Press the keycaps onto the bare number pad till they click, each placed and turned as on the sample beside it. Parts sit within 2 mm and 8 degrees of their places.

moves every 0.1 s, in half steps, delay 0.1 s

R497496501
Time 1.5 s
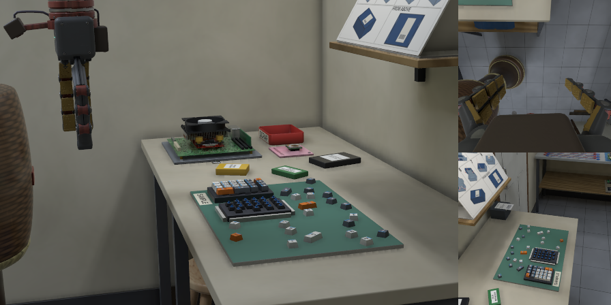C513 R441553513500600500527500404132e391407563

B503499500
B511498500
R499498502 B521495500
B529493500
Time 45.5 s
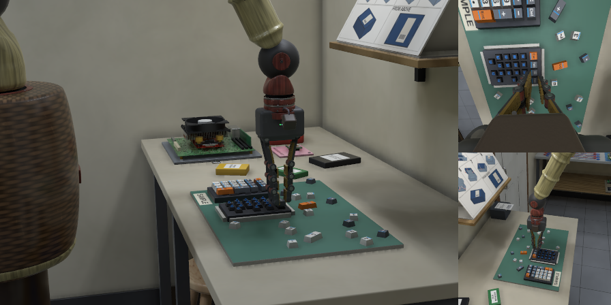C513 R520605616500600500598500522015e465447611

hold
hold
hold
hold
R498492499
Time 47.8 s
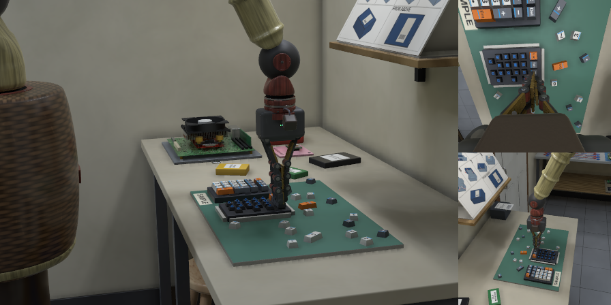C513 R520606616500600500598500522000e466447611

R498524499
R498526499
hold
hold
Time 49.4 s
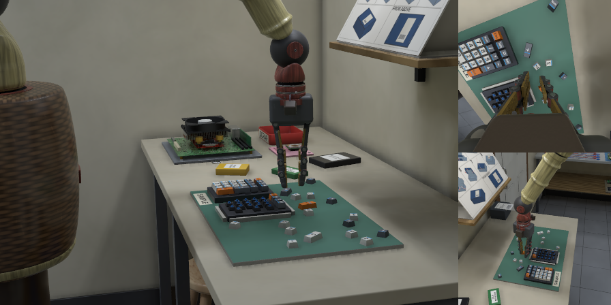C513 R530602644502600500599498485024e466450628

R539496621503558497500
R536500605503556497500
R531508589503550497500
R527516570505542498500
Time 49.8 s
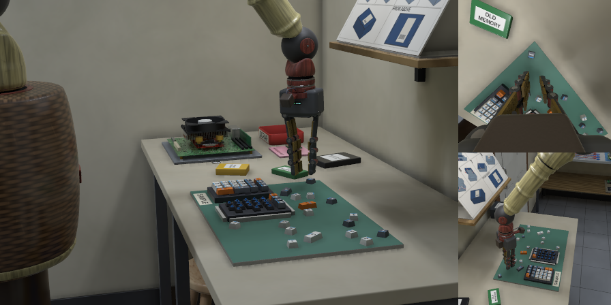C513 R537603665503600500588497452024e467456638

R518522553505532498500
R512524532503518497500
R505522516501508498500
R502518505
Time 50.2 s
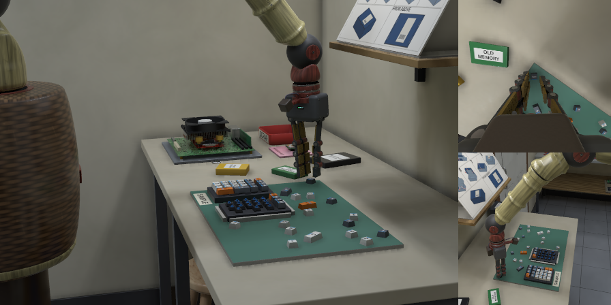C513 R541608675504600500577497436024e468464644

R500512500
R499504497503500499500
hold
hold
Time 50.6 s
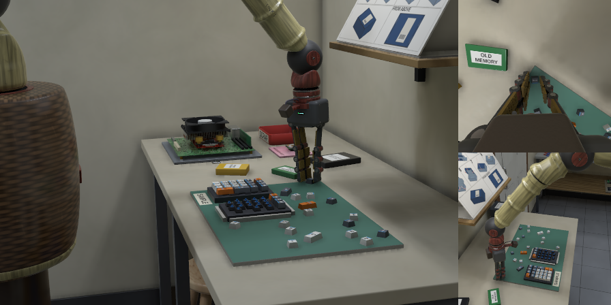C513 R541611676504600501576497435024e469467645

hold
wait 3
R499496496
hold
hold
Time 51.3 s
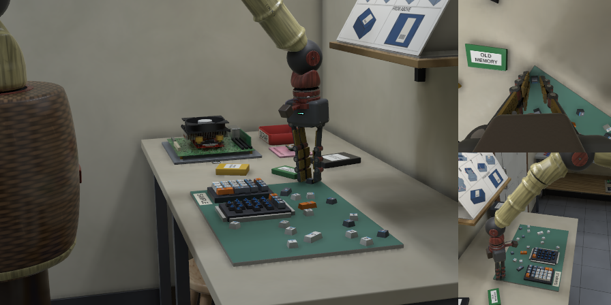C513 R542611676504600501576497435024e469467645

hold
R497496497500500500489
hold
hold
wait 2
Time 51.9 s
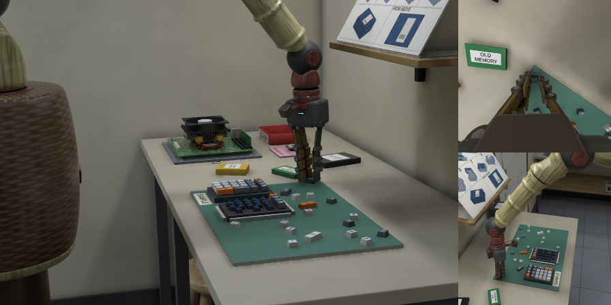C513 R541611676504600501576497435016e469467645

hold
R498490495
R493480489500502500500
R482466473500508500500
R464456445500516500500
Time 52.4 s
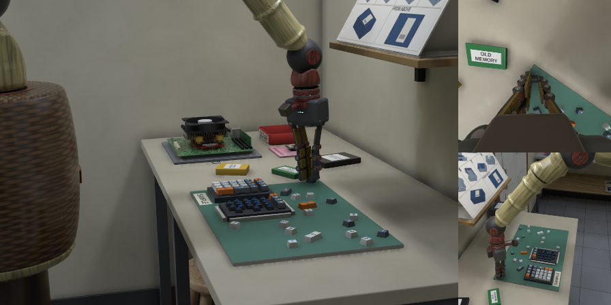C513 R541609675504600501576497435015e469466644

R446456416501526503500
R434466397501534503500
R429480387501540504500
R428490389501544504500
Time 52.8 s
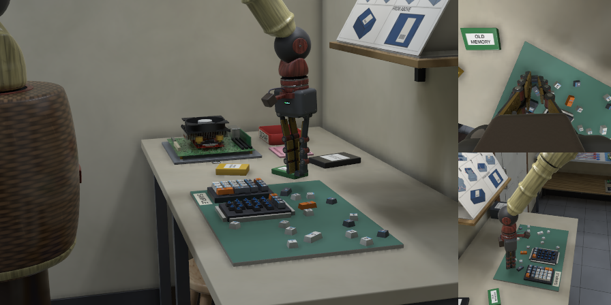C513 R532602660504600501564498423015e464452636

R432496396501544504500
R439500407498542506500
R449498421498538506500
R460498438499532504500
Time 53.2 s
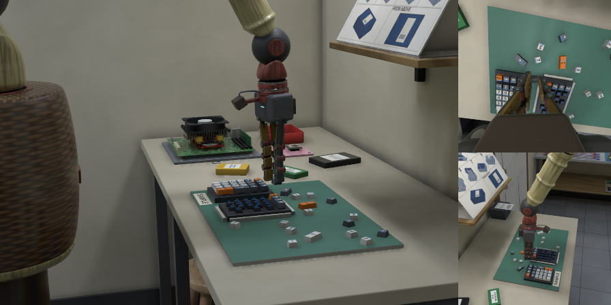C513 R518601639502600501538500408015e461444625

R471500456499522502500
R482504473
R491504484499504502500
R496504494
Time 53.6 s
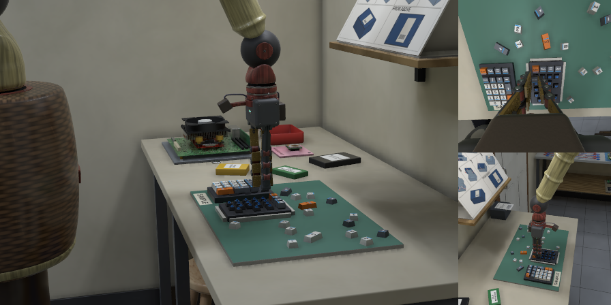C513 R512602629500600500522500402015e460441619

hold
hold
hold
hold
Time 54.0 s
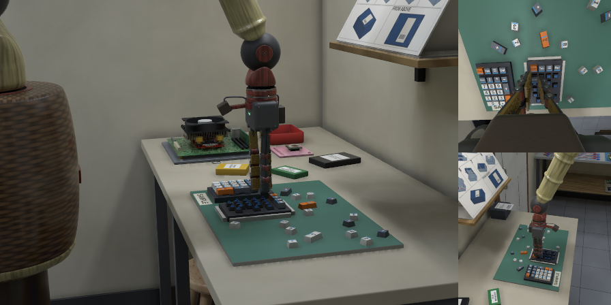C513 R511602628500600500522500402015e460442619

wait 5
R498498499
hold
hold
hold
R498498499
R496502499
R496506499
R498510499
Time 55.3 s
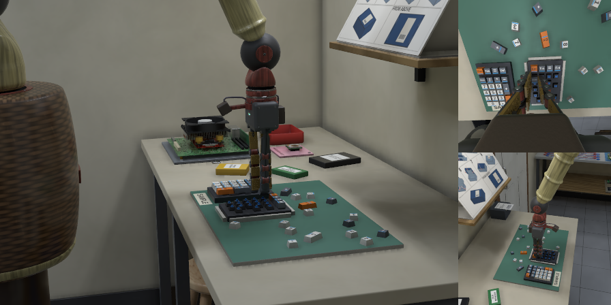C513 R511603629500600500522500402015e461443619

R499508497
R499506497
hold
Re513502506
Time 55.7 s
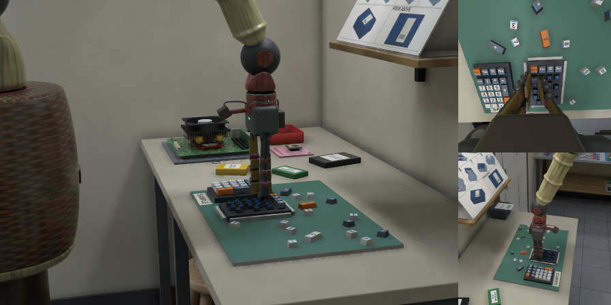C513 R511605628500600500522500402015e461444619

hold
hold
R498496499500500500505
hold
hold
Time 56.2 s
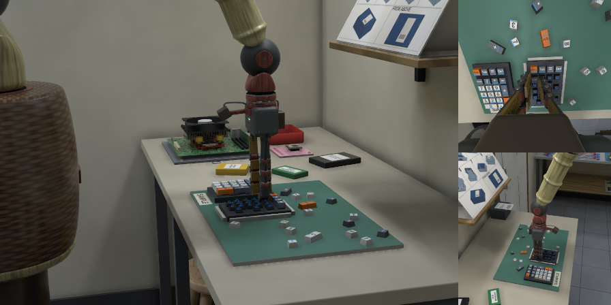C513 R511605628500600500522500402015e462444619

hold
hold
hold
hold
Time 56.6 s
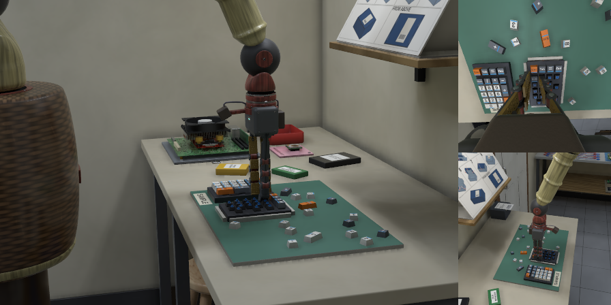C513 R511605629500600500522500402020e462444619

R498492499
R498490499
R498490499
hold
hold
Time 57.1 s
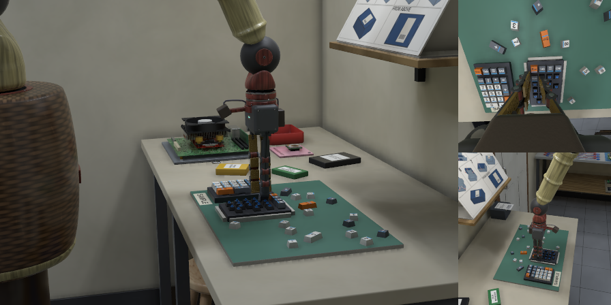C513 R511604629500600500522500402020e461443619

hold
R499498497501500498480
hold
hold
R498496499
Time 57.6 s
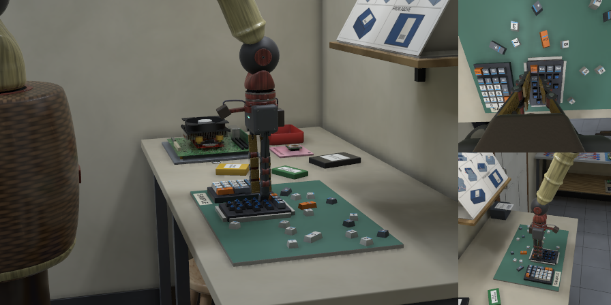C513 R511604628500600500522500402020e461443619

hold
hold
hold
hold
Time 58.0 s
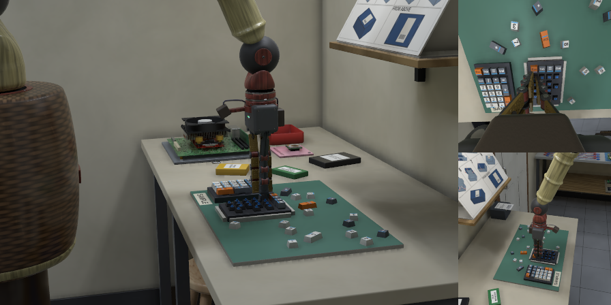C513 R511604629500600500522500402000e461443619

R498500499
R498504499
R498512499
R499518497
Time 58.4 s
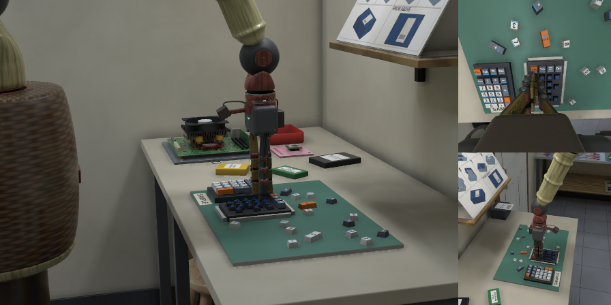C513 R511605629500600500522500402000e462443619

R499518497
R499522497
R499526497
hold
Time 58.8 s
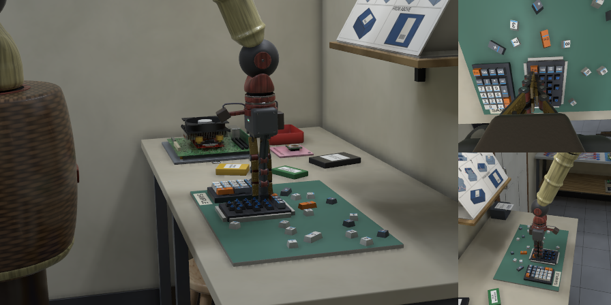C513 R511606629501600500522500402000e463445619

hold
hold
R499514497500500500518
R499500497
R499486497
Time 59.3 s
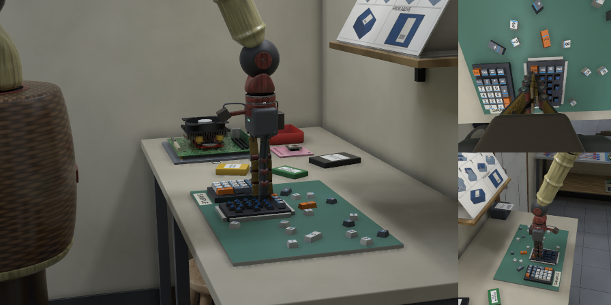C513 R511606629500600500522500402000e463445619

R501472496
R510470484499496497500
R526478469499490497500
R552492446501482498500
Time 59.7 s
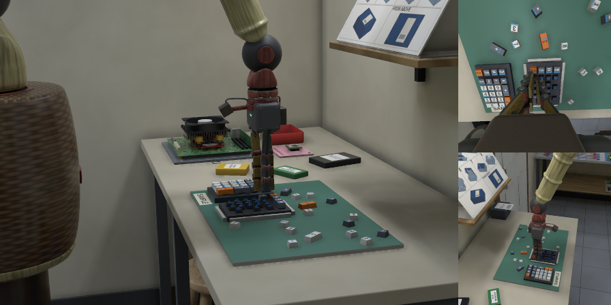C513 R513602627501600500524500403011e461442617

R578498427501474498500
R596500410501466496500
R602498404499462496500
R604496400498458493500
